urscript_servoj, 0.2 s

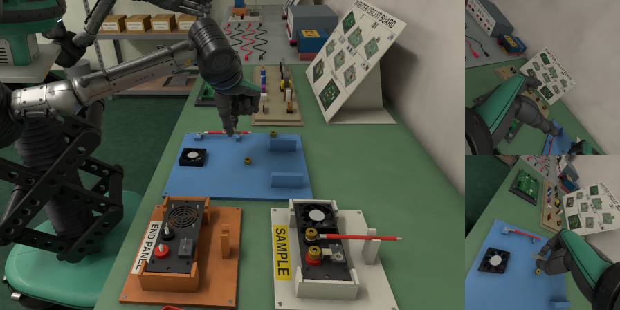R joints 6 53 8 102 82 -76 -48, 451 -361 76, 0 0 -100, 61 79 0, 0, tips 15 37 124, 16 56 125, 7 44 65, -10 41 58, -21 41 52. L joints 4 15 -23 144 6 -58 97, 448 10 267, 41 -89 -21, -89 -45 13, 96, tips 15 12 123, 21 -106 124, 4 -106 125, -13 -107 122, -28 -104 102. Torso joints 235. Camera 301 -926 399, 21 80 -56, 96 -27 -3
servoj([0.1059, 0.9283, 0.1384, 1.7779, 1.4259, -1.3298, -0.8433]) # right
rq_move(255) # right
set_thumb([0.015, 0.037, 0.124]) # right
set_index([0.016, 0.056, 0.125]) # right
set_middle([0.007, 0.044, 0.065]) # right
set_ring([-0.010, 0.041, 0.058]) # right
set_little([-0.021, 0.041, 0.052]) # right
servoj([0.0647, 0.2568, -0.4060, 2.5061, 0.1032, -1.0093, 1.6849]) # left
rq_move(0) # left
set_thumb([0.015, 0.012, 0.123]) # left
set_index([0.021, -0.106, 0.124]) # left
set_middle([0.004, -0.106, 0.125]) # left
set_ring([-0.013, -0.107, 0.122]) # left
set_little([-0.028, -0.104, 0.102]) # left
set_torso([0.235])

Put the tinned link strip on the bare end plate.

servoj([-0.0117, 0.9694, 0.3087, 1.7447, 1.5366, -1.4139, -0.9943]) # right
set_thumb([0.016, 0.045, 0.121]) # right
set_index([0.017, 0.048, 0.122]) # right
set_middle([0.007, 0.044, 0.064]) # right
set_ring([-0.011, 0.042, 0.058]) # right
set_little([-0.021, 0.040, 0.053]) # right
servoj([0.0653, 0.2563, -0.4065, 2.5055, 0.1023, -1.0101, 1.6850]) # left
